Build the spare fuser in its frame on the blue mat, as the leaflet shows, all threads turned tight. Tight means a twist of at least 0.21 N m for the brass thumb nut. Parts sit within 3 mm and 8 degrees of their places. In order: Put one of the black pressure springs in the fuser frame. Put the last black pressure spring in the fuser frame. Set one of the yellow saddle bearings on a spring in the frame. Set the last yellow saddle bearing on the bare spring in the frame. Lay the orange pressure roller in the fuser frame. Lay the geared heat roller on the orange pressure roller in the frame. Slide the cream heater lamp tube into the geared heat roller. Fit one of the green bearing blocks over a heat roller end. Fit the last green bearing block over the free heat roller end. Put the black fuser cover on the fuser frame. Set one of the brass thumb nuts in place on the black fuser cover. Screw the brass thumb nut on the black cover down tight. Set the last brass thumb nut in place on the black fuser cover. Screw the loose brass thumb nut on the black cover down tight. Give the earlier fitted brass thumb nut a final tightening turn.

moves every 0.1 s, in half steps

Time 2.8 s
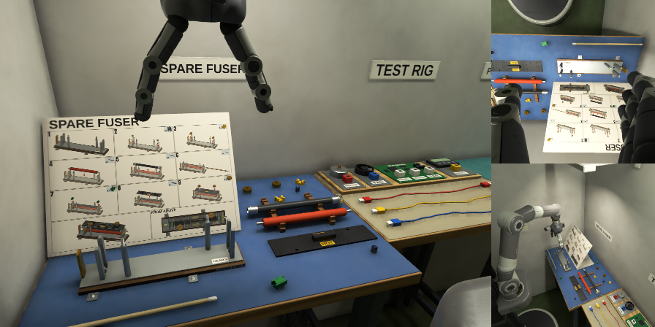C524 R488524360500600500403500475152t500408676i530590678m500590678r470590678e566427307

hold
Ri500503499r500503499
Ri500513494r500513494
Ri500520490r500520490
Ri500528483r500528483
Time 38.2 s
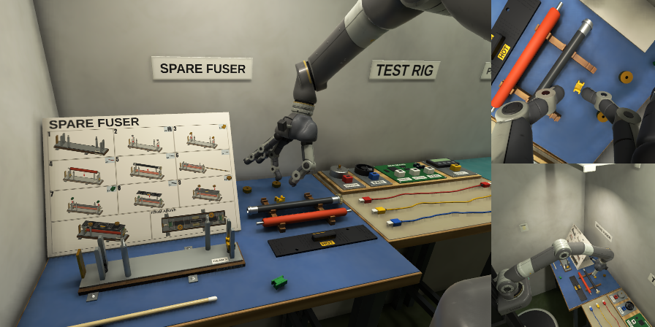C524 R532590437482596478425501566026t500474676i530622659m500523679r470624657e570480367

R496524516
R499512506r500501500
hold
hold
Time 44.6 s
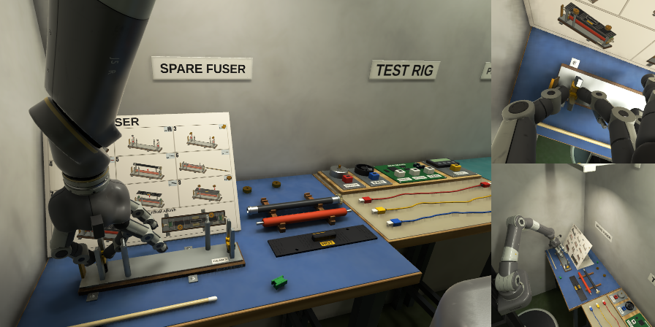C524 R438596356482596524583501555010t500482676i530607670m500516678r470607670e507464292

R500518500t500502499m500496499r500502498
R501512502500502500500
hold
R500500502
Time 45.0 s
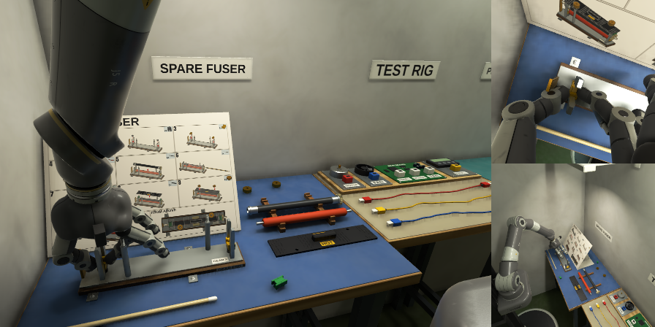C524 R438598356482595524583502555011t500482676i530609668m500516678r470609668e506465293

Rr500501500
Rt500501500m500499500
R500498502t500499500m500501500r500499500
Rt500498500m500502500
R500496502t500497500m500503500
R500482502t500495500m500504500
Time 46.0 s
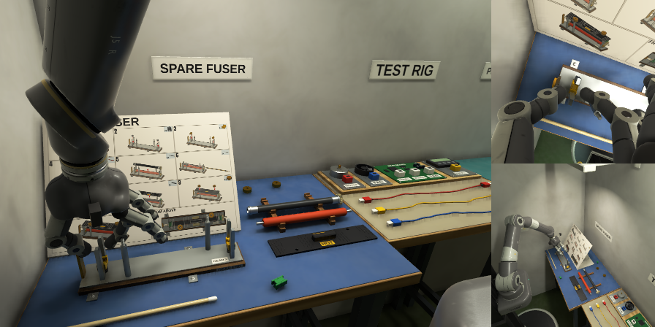C524 R438587356482595524584502555021t500477676i530609668m500521678r470608668e510459290

R530450514498492500500i500508494r500509495
R553464526497488497500t500501500i500511492r500512492
R577468538497482495500i500511492r500511492
R595468542495476495500r500507494
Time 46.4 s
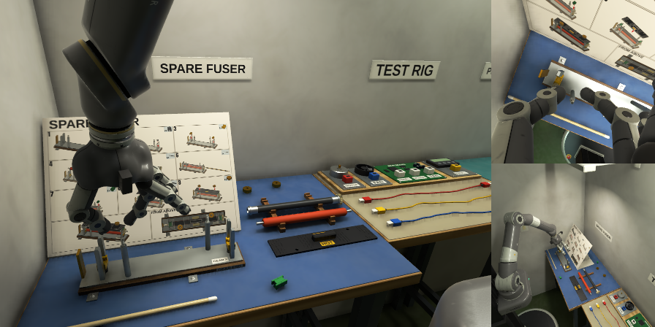C524 R449578361481596521578501563022t500477675i530619661m500521679r470619661e520449296

R604466547495474497500i500505496r500505496
R608472548495474497500
R610480548495474495500
R609496550496474493500
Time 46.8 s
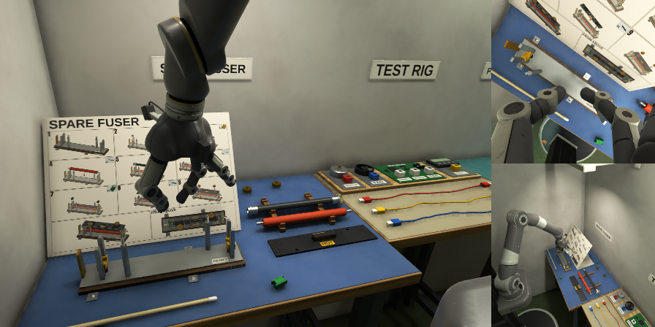C524 R473572372480597514564501577021t500477675i530624658m500522679r470624657e537439307

R607512549496474493500
R607524549496474493500
R606532547496474493500
R597532543497476495500
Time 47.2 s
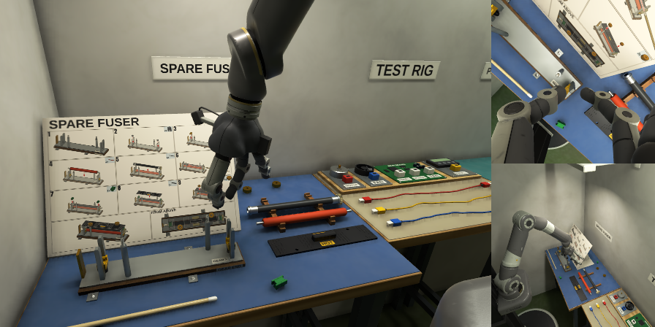C524 R497576382483598508546501589021t500477675i530624657m500522679r470624657e547438319

R585528538497480495500m500499500
R563522528499486496500
R541514518499490496500
R520506509
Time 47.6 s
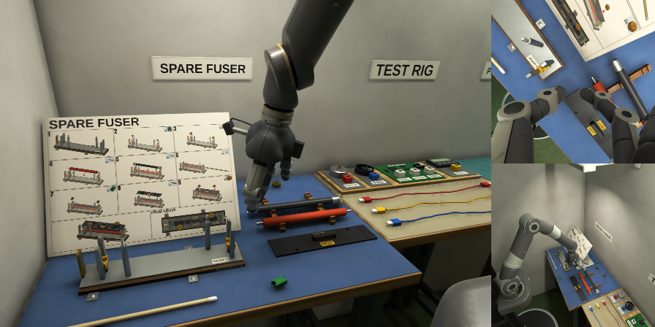C524 R511581388485599505536501593021t500477675i530624657m500521679r470624657e553440326

hold
hold
hold
Rt500498501m500502500
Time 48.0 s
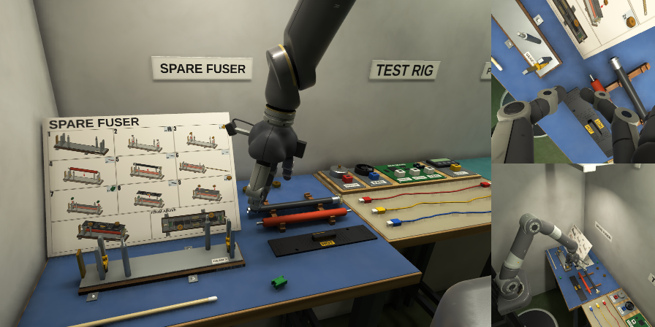C524 R512581389486599504535501594020t500477675i530624657m500521678r470624657e553440327

Rt500484506i500493506m500516504r500493506
Rt500460508i500481514m500540506r500481514
Rt500443502i500472518m500547503r500472518
Rt500447496i500473515m500547497r500473515
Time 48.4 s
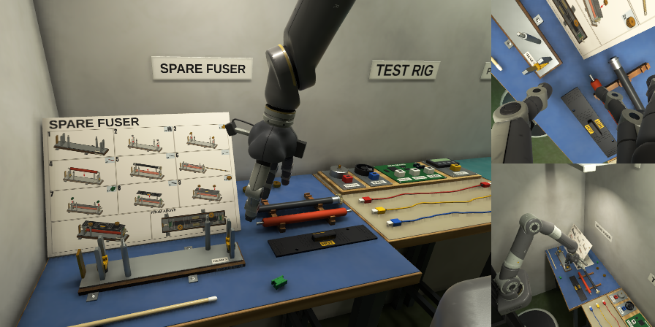C524 R512582389486599504535501594088t500444684i530607670m500555685r470608670e553440327

Rt500466493i500483508m500531494
Rt500481494m500521494
Rt500489496m500511497
hold
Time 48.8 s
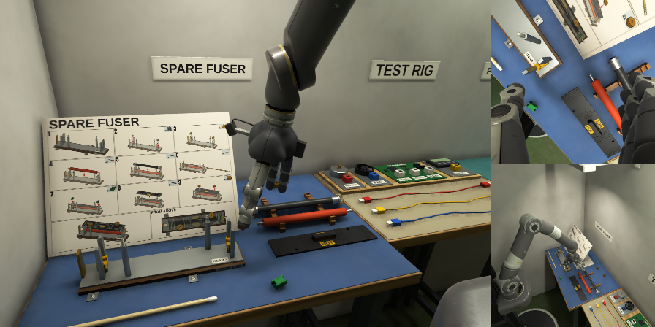C524 R512582389486599504535501594152t500410677i530591678m500589678r470591678e553440327

R505502503500496500500t500504499i500493500m500493500r500493500
R516506510500490498500t500512500i500487500m500488500r500488500
R532510520499482496500i500488500m500489500r500489500
R552516532498470493500t500509499i500489500m500490499r500489500
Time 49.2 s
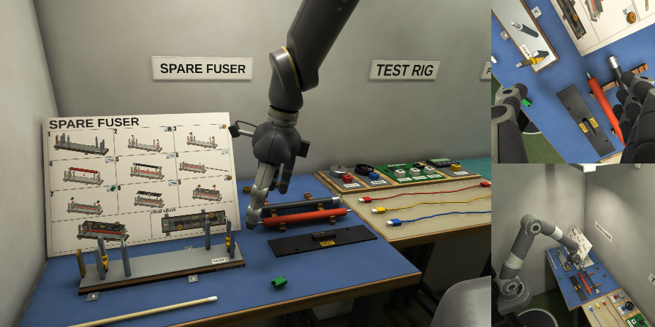C524 R516583391487599503527501596138t500417677i530579678m500579679r470579678e554441329

R567522544498460491500t500508500i500489500m500490500r500489500
R581526553500452490500t500507500i500489500m500490500r500489500
R585526556501450488500t500507500i500489500m500489500r500489500
R576524550501456488500t500507500i500488500m500489500r500489500
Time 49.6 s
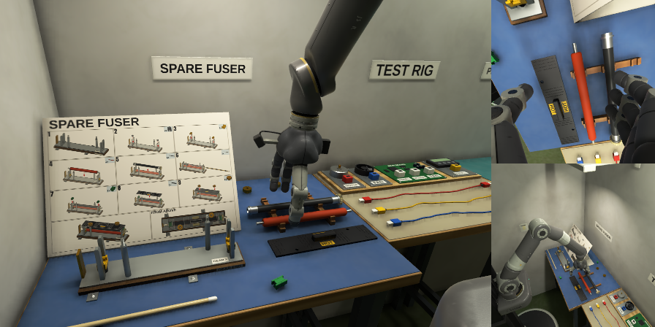C524 R533588402495600499493501600117t500426677i530566678m500566678r470566678e560447340

R560520540502464490500t500508499i500488500m500489500r500489500
R541514525503476495500t500509499i500488500m500489500r500489500
R525508515503486497500t500509499i500488500m500489500r500489500
R511502507t500509500i500488500m500489500r500488500
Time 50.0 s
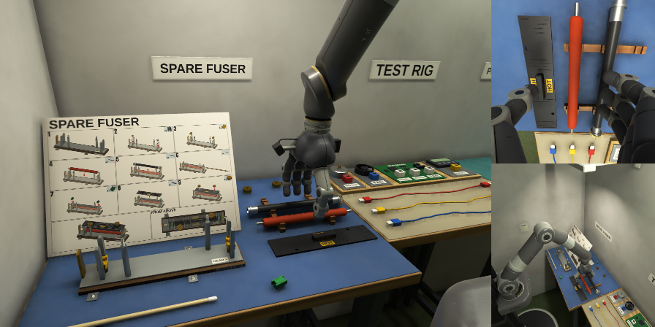C524 R543592409499600500472500596094t500435676i530551678m500553678r470553678e563450344

R501500502500498498500t500510500i500488500m500488500r500488500
Rt500511500i500488500m500488500r500488500
Rt500511500i500488500m500488500r500488500
Rt500511500i500488500m500487500r500488500
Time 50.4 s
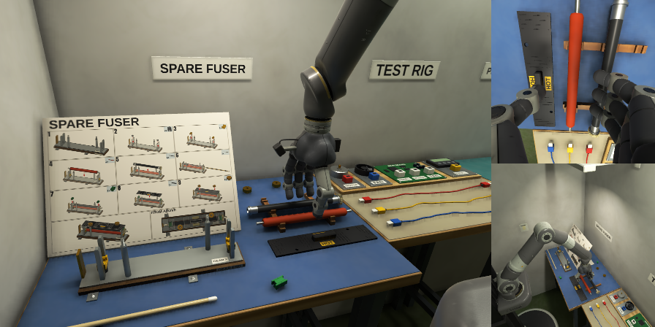C524 R543592409500600500471500596069t500447676i530536678m500539679r470538678e563450344

Rt500512500i500495500m500488500r500488500
Rt500512500i500495500m500494500r500494500
Rt500512500i500496500m500496500r500496500
Rt500512500
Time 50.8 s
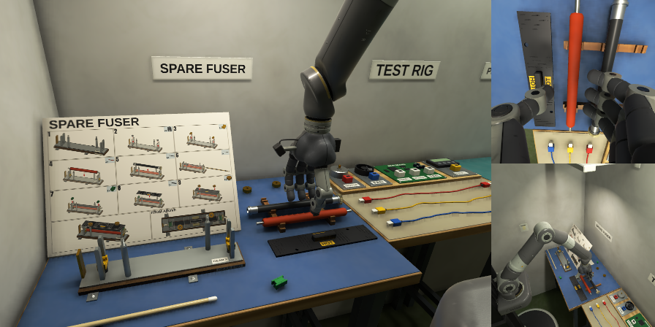C524 R543592409500600500472500596046t500460676i530529678m500528678r470528678e563450344

Rt500508500i500499500
Rt500505499i500496499m500496499r500496499
Rt500502500i500499500m500499500r500499500
Rt500504499i500498499m500498499r500498499
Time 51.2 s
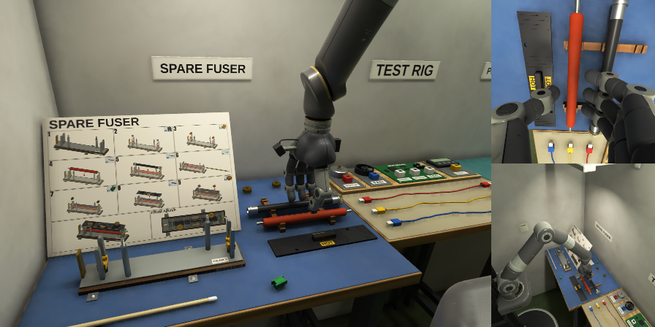C524 R543592409500600500472500596035t500468676i530526678m500526678r470526678e563450344

Rt500511498i500496499m500496499r500496499
Rt500501500i500501500m500501500r500501500
Rt500501501
R502506500t500498501
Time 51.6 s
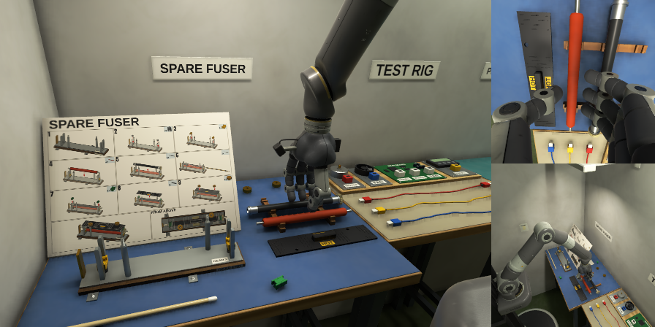C524 R543592409500600500472500596031t500471676i530525678m500526678r470525678e563450344

R502518500
R502532500
R502542500
R502542500t500507500i500494500m500494500r500494500
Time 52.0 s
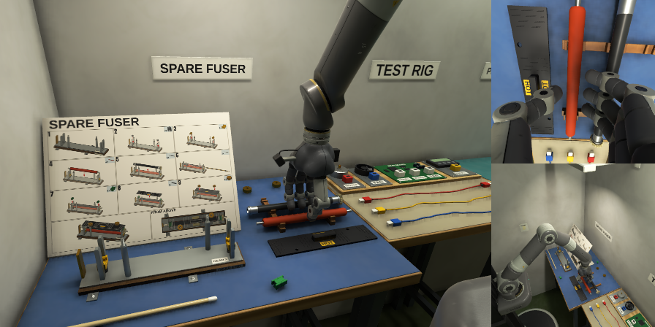C524 R544599409500600500472500596031t500471676i530526678m500526678r470526678e562453348

R500536498t500502500i500501500m500499500r500500501
R500524500t500504499i500499500m500498500r500498500
R500512500t500505500i500496500m500495500r500495500
R500504500i500496500m500495500
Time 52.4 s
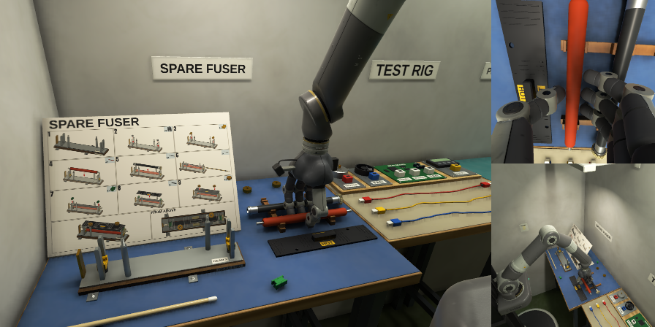C524 R544604409500600500472500596023t500476675i530524678m500523678r470523678e561457350

Ri500496500m500495500r500495500
Rt500499500i500496500m500499500r500499500
Ri500496500
Rt500502499i500501500m500499499r500498499
Rt500507498i500500499m500497499r500497499
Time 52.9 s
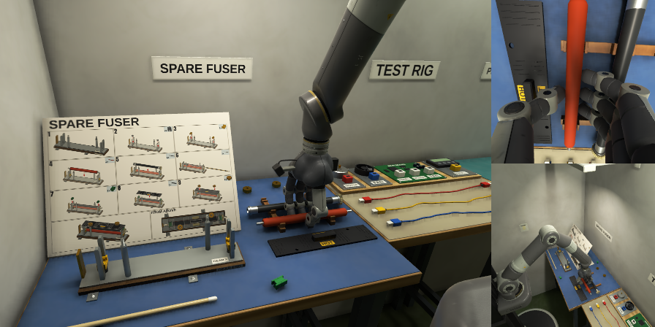C524 R544604409500600500472500596020t500477676i530519678m500520678r470519678e561457350

Rt500510497i500498499m500495499r500495499
Rt500511497i500496499m500495499
Rt500509497i500495499m500494498r500494498
hold
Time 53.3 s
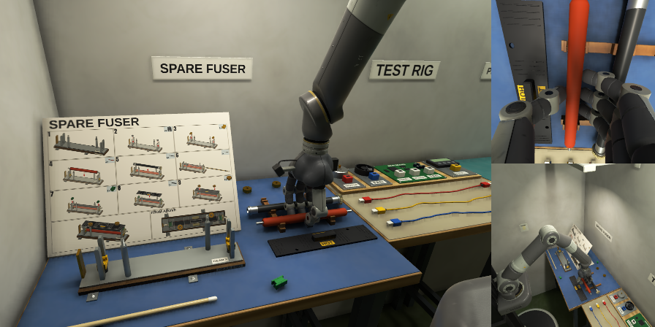C524 R544604409500600500472500596017t500479675i530520678m500519678r470519678e561457350

R498494500
R495478497
R484460492
R460446478
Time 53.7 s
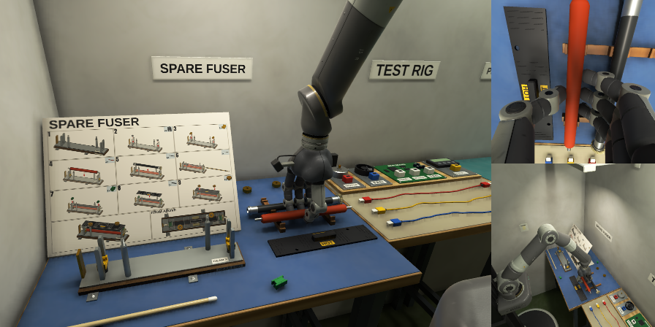C524 R542600408500600500472500596017t500479676i530520678m500519678r470519678e561454348

R439442464
R424442458
R420444457
R420444455
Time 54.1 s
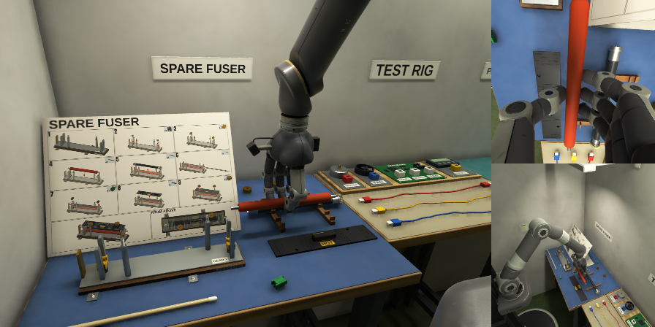C524 R526587399500600500472500596017t500479676i530520678m500519678r470519678e555446337

R420444455
R419448455
R415454454
R413464451
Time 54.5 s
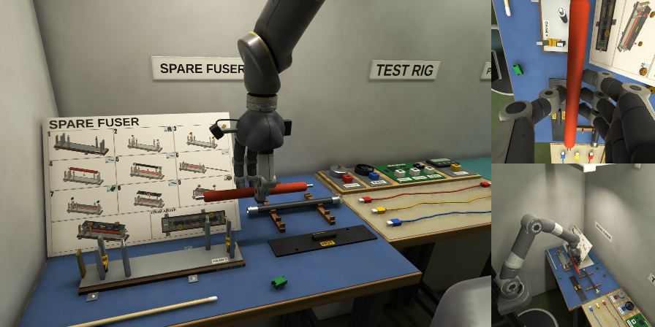C524 R508576389500600500472500596017t500479676i530520678m500519678r470519678e550442327

R409472451
R407482450
R408492448
R408494448
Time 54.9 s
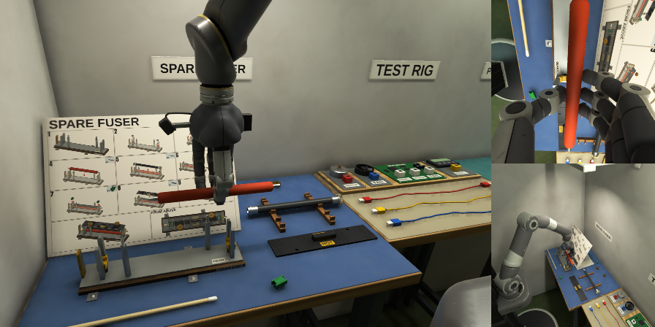C524 R490572379500600500472500596017t500479676i530520678m500519678r470519678e542442321

R409498451
R419510455
R435526463
R458546477
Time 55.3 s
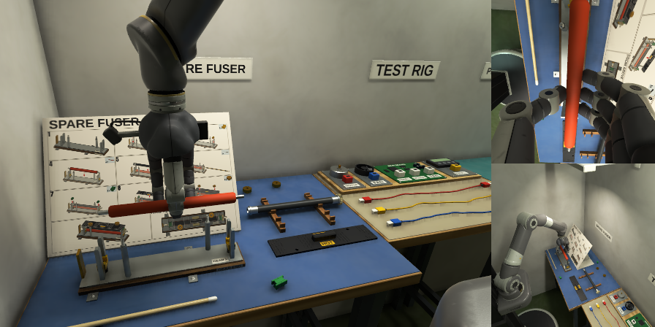C524 R470574368501600500472500596017t500479676i530520678m500519678r470519678e532447319

R480556489
R495550497
R500536500
R502516500
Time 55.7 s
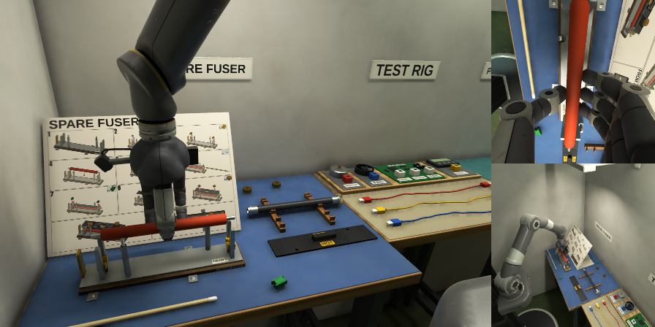C524 R467585367501600500472500596017t500479676i530520678m500519678r470519678e527453321

hold
hold
hold
R502502500500498502500
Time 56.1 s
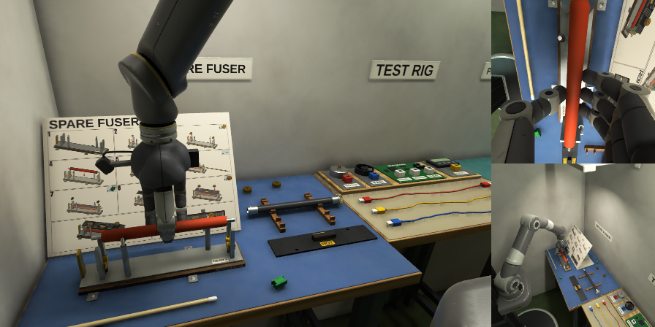C524 R467586367500600500472500596017t500479676i530520678m500519678r470519678e527453321

R502508500
R502520500
R500534500
R500544500
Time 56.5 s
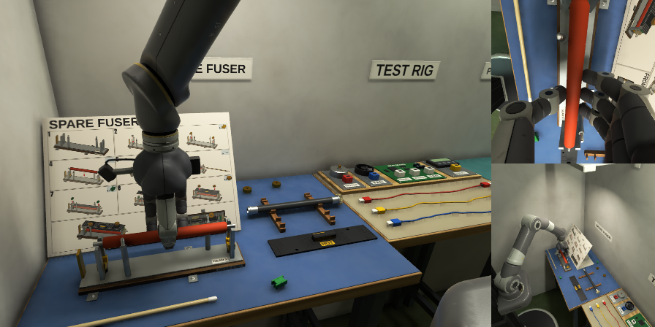C524 R467590367500600500471500596017t500479676i530520678m500519678r470519678e526455323

R502546500
R502538500
R500524500
R500510500
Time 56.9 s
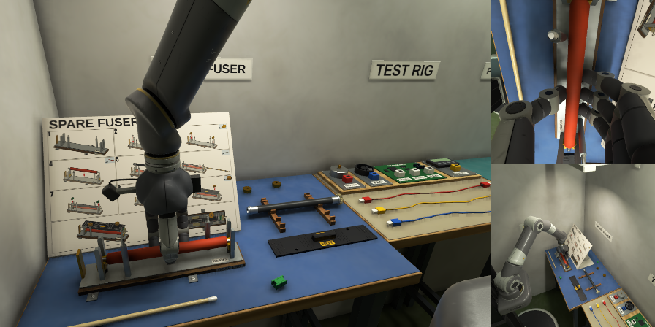C524 R467599367500600500471500596017t500479676i530520678m500519678r470519678e523460325

R500502498
hold
hold
Rt500506498m500496499r500496499
R500498500t500502500i500499500m500499500r500499500
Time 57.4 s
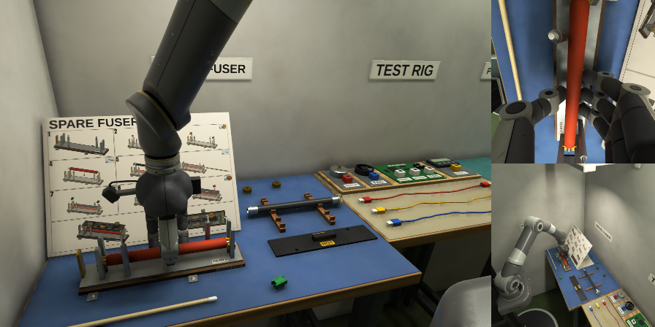C524 R467599367499600500471500596017t500479676i530520678m500519678r470519678e523460325

R500496500t500499500i500501500m500501500r500501500
R500494500t500498500i500502500m500502500r500502500
R502480500t500497500i500504500m500503500r500503500
R503462503t500496500i500505500m500504500r500504500
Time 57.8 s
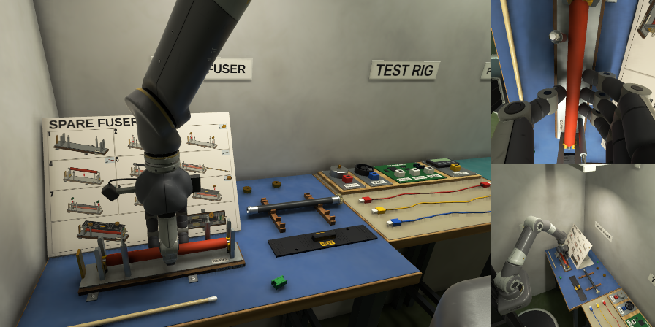C524 R467597367499600500471500596022t500477676i530522678m500521678r470521678e524459324

R512440509i500503500m500504500r500505500
R526426519t500497500i500502500
R552432540t500497500i500502500m500503500r500503500
R576448558
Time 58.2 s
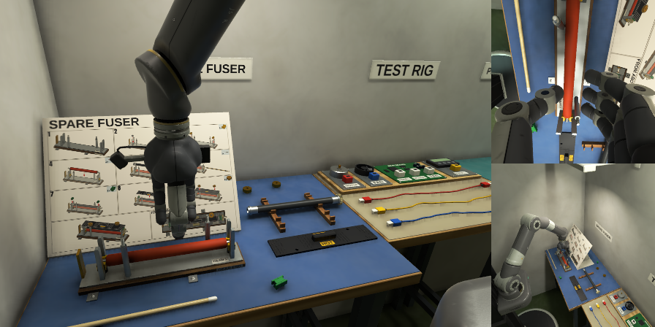C524 R473583371499600500471499596029t500473676i530526678m500525678r470526678e532450323

R590464570
R593472575
R597478576
R597484576
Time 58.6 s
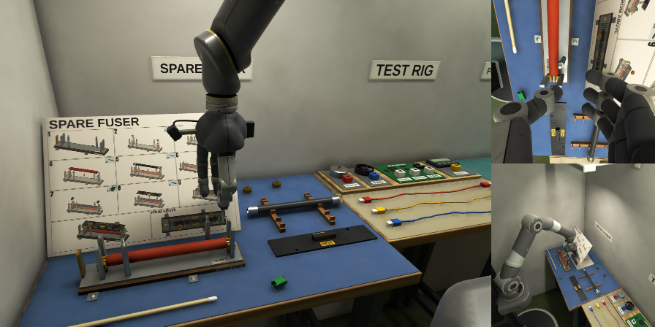C524 R494576387499600500471500596032t500471676i530527678m500527678r470526679e544445328

R597496576
R597508576500502498500
R597522576
R595532573
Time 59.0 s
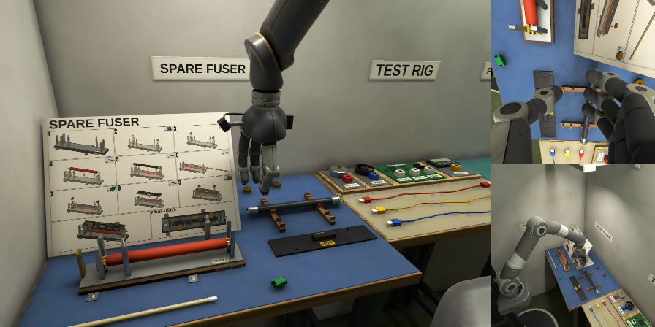C524 R516578404500600500471500596032t500471676i530527678m500527678r470527679e553447336

R593536573
R593536573
R583534564
R569532552
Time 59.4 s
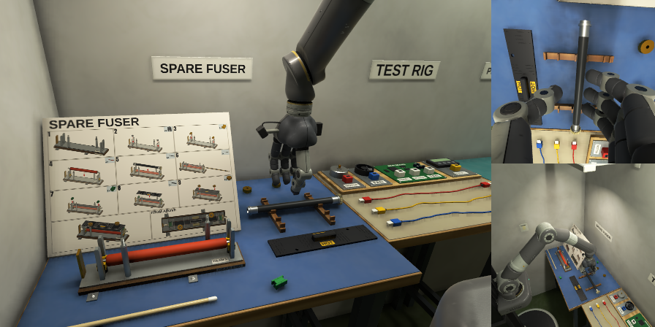C524 R536586420500600499472501596032t500471676i530527678m500527678r470527679e560454348

R543532533
R519530515
R505518503
R500506500
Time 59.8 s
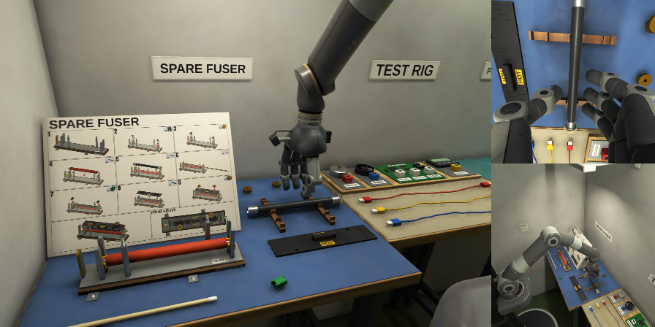C524 R542592425500600499472501596032t500471676i530527678m500527678r470527679e563459352

hold
hold
R500514500
R502528500
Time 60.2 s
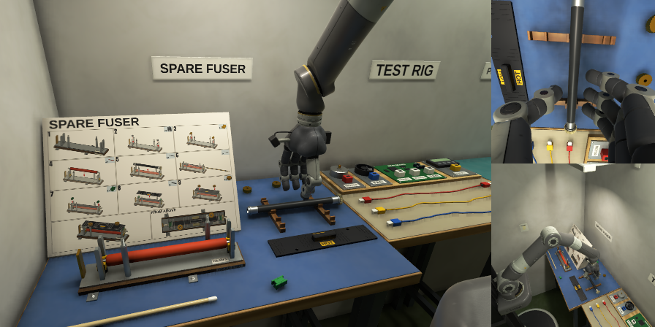C524 R542593425500600500472500596032t500471676i530527678m500527678r470527679e562459353

R501540502
R500544502t500505500i500495500m500495500r500495500
R500538500t500511500i500489500m500489500r500494500
R500530498t500506500i500493500m500494500r500494500
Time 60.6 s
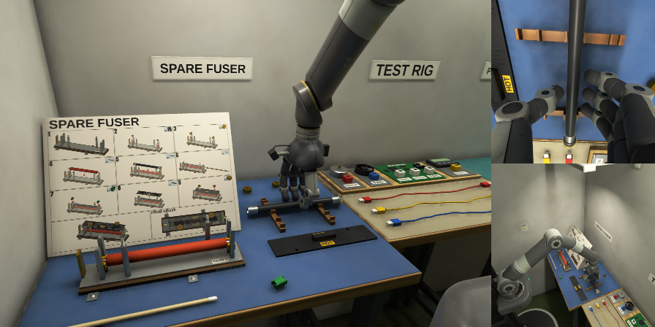C524 R542602425500600500472500596024t500475676i530522678m500522679r470523679e561464356

R500516500t500506500i500494500m500494500r500494500
R500508500t500502499i500499499m500498499r500499499
Rt500505498i500497499m500497499r500498499
Rt500509496i500496498m500496498r500497498
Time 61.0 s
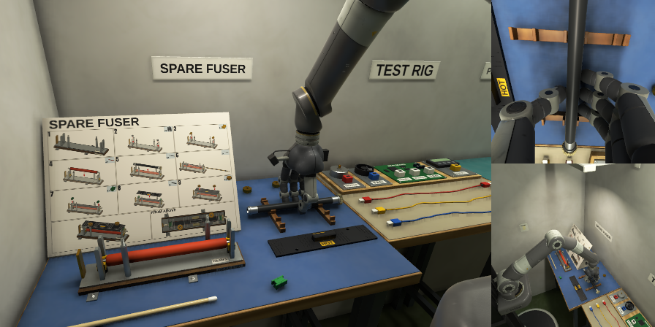C524 R542604425500600500472500596017t500479676i530519678m500518678r470519678e561466357

Rt500510496i500495498m500495498r500496498
hold
R500498500
hold
Rr500497500
